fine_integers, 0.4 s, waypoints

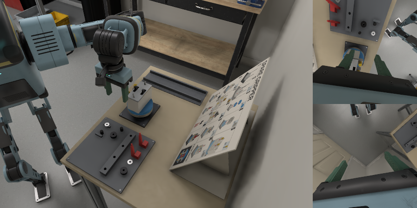R 429 -55 1186, 0 0 -100, 0 100 0, 110. L 361 407 999, 0 1 -100, -84 -54 0, 59. Base. Camera 904 254 1554, -59 34 -74, 47 88 3
42858,-5468,118613,14,31414,10,11000,36066,40681,99850,-27508,15056,56,5907,0,0,0

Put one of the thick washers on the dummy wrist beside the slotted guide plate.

42856,-5446,118611,14,31414,17,11000,36708,35070,91835,-27538,15072,-6,5907,-5,5,2
